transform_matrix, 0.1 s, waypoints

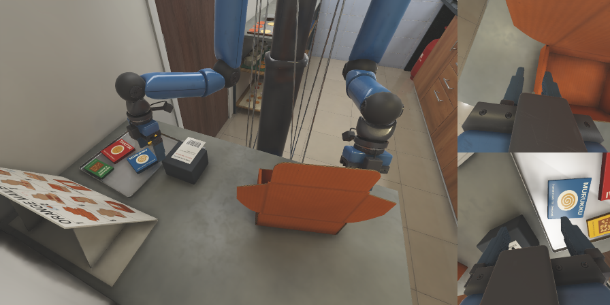R 321 -476 108, 7 -2 -100, -60 -80 -3, 92. L 466 129 122, 42 -4 -90, -8 -100 1, 35. Base. Camera 791 -178 610, -68 -6 -73, -6 100 -2
right matrix: 0.794 -0.604 0.069 0.321 -0.604 -0.796 -0.021 -0.476 0.068 -0.026 -0.997 0.108; gripper: 0.092
left matrix: 0.902 -0.083 0.424 0.466 -0.072 -0.997 -0.041 0.129 0.426 0.006 -0.905 0.122; gripper: 0.035
base: 0.000 0.000 0.000

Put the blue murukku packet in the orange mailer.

right matrix: 0.724 -0.690 -0.006 0.295 -0.690 -0.724 0.001 -0.547 -0.005 0.003 -1.000 0.063
left matrix: 0.903 -0.075 0.422 0.466 -0.065 -0.997 -0.038 0.154 0.424 0.006 -0.906 0.122
base: 0.000 0.000 -0.001
